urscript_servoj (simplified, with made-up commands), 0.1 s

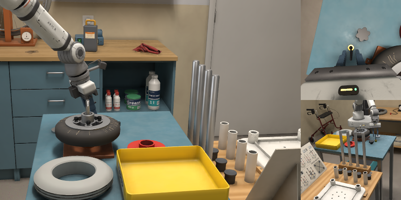R joints -40 40 94 -10 30 -155, 564 405 64, 28 13 -95, 40 -92 -1, 28. Torso joints 489. Base. Camera 511 -932 534, 18 94 -30, 98 -18 4
servoj([-0.7059, 0.6918, 1.6331, -0.1718, 0.5205, -2.7049])
rq_move(189)
set_torso([0.489])
set_base([0.000, 0.000, 0.0000])

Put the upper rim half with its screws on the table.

servoj([-0.7077, 0.6537, 1.6133, -0.1641, 0.5848, -2.7168])
